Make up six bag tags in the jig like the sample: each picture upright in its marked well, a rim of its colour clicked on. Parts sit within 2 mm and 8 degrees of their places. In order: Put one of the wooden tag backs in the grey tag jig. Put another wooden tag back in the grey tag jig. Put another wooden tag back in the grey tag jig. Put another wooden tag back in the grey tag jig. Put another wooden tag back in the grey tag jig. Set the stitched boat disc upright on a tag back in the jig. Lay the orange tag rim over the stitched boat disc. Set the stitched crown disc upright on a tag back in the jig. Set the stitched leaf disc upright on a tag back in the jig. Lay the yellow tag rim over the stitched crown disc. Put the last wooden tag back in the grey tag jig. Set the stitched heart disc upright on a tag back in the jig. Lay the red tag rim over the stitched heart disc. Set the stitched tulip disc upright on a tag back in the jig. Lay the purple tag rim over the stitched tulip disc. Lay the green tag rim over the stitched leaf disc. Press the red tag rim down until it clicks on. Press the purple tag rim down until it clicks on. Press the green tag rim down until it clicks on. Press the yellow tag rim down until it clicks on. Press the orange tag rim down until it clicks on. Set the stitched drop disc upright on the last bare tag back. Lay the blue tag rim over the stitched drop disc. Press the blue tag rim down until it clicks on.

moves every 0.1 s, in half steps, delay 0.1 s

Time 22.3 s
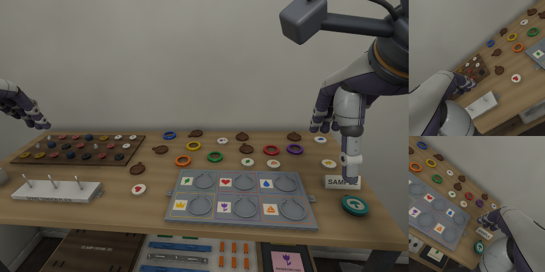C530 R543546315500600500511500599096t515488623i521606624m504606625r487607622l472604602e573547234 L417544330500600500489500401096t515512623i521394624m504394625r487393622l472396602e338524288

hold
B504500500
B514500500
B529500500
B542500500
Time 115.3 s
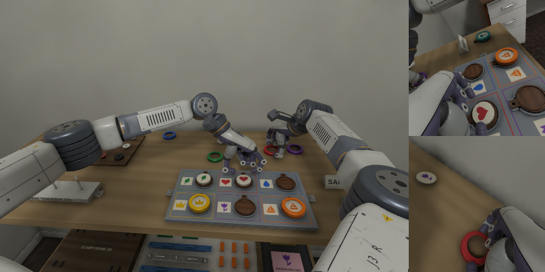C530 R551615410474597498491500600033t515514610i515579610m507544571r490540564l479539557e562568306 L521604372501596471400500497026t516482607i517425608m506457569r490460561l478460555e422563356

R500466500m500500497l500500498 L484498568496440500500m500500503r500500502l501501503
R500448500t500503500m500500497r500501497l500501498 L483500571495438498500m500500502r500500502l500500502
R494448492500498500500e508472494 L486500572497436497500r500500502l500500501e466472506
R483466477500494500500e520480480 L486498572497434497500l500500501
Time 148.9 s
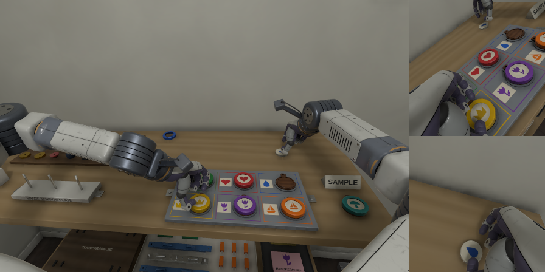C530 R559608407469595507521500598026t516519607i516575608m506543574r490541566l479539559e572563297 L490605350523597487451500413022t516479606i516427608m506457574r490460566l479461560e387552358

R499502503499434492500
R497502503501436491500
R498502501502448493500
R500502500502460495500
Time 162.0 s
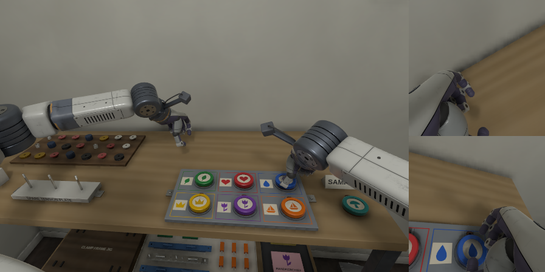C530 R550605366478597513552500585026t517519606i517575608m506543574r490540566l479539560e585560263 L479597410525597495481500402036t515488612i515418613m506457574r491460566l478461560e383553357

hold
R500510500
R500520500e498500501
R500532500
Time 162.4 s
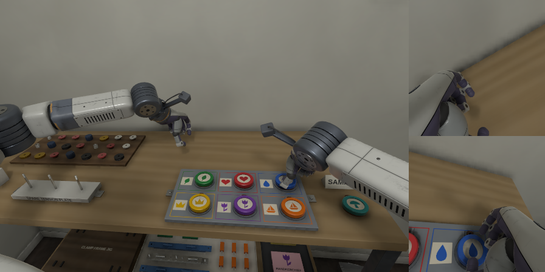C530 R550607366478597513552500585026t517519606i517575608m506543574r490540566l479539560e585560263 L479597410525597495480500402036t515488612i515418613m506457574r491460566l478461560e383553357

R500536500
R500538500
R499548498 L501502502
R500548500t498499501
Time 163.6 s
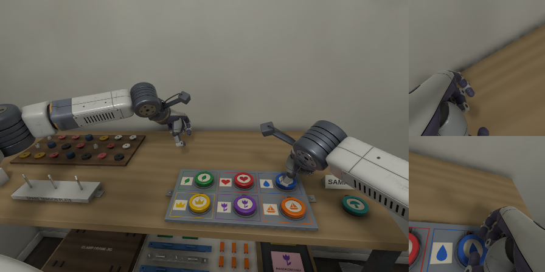C530 R550605366478597513552500585021t516522606i517572607m506543573r491540565l479539559e585560263 L479597410525597495480500402036t515488612i515418613m506457574r491460566l478461560e383552357

Rl500500501
R502498499t500494503i499506503 L499500496t500502503i500496506
R508488497t499490510i498513513 L494492483500494500500t500505508i500495508
R516474498t499489513 L488482468500488500500
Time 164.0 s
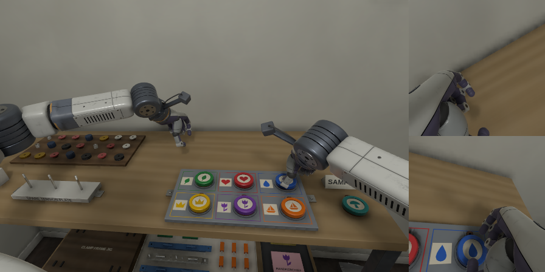C530 R551604366478597513552500585033t516514610i515581613m506544574r491540565l479539559e585560263 L478597408525597495482500402040t515490615i515414618m506457574r491460566l478461560e383552357

R526458497 L482470447500480500500
R535444496t499497504e500482483 L477460427500476500500t500501501
R538438494t499499502 L473454421500474500500
R538436494t500499501 L472454419500474500500t500501500e486458490
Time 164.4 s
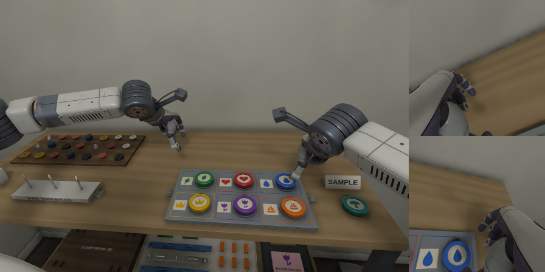C530 R557594365478597514552500585043t514507620i514588620m506544574r491540565l479539559e585557260 L474589395526596500498500400043t515493620i515413621m506457574r491460566l478461560e378547356

R541438496t501499500 L472454419498474501500
R538442494 L475458420498474501500
R533450496 L480464433499478503500
R523464498 L485474452499484503500
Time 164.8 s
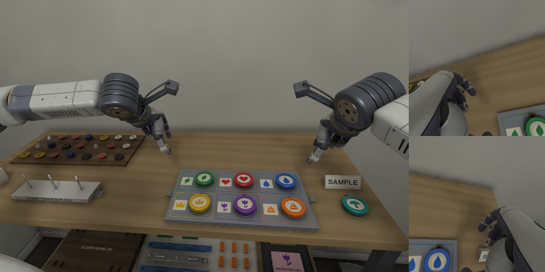C530 R565581364478597513552500585044t515506620i514588620m506544574r491540565l479539559e585555259 L468580379526596505516501401044t515494620i515413621m506457574r491460566l478461560e376539354

R513482500 L493486475
hold
R500500500
hold
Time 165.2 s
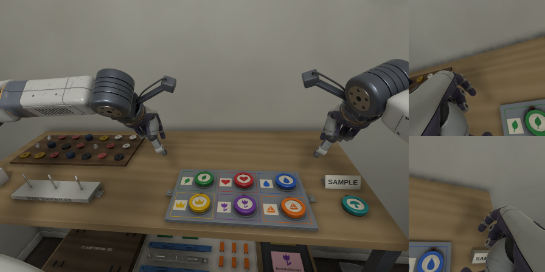C530 R567579364478597513552500585044t516506620i514588620m506544574r491540565l479539559e585554259 L467578376525597505520500402044t515494620i515413621m506457574r491460566l478461560e377537354

hold
hold
hold
hold
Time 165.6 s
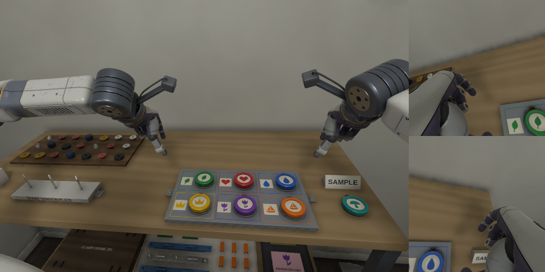C530 R567579364478597513552500585044t516506620i514588620m506544574r491540565l479539559e585554258 L467578376525597505520500402044t515494620i515413621m506457574r491460566l478461560e377537354

hold
hold
hold
hold
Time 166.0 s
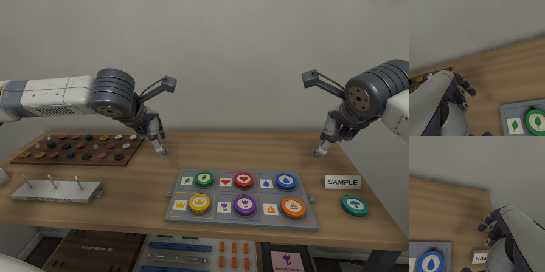C530 R567579364478597513552500585044t516506620i514588620m506544574r491540565l479539559e585554258 L467578376525597505520500402044t515494620i515413621m506457574r491460566l478461560e377537354

done
